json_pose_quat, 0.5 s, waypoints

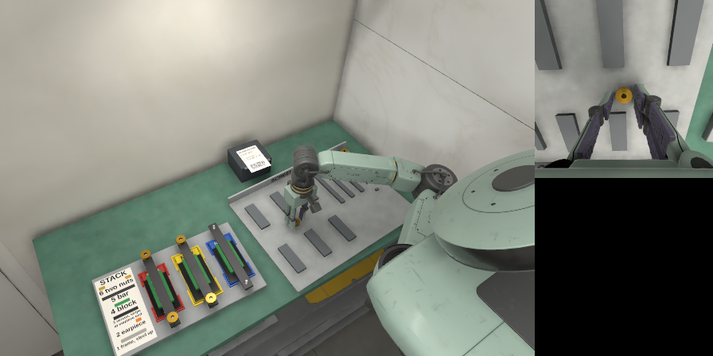R 620 -28 41, 0 1 -100, -1 100 1, 34. Base. Camera 62 479 1021, 56 -39 -73, -53 -84 4
{"arm": {"position": [0.620, -0.028, 0.041], "rotation": [0.001, 0.003, -1.000, -0.004], "gripper": 0.034}, "base": [0.000, 0.000, 0.000]}

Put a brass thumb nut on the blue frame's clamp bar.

{"arm": {"position": [0.620, -0.029, 0.035], "rotation": [0.000, 0.002, -1.000, -0.003]}}
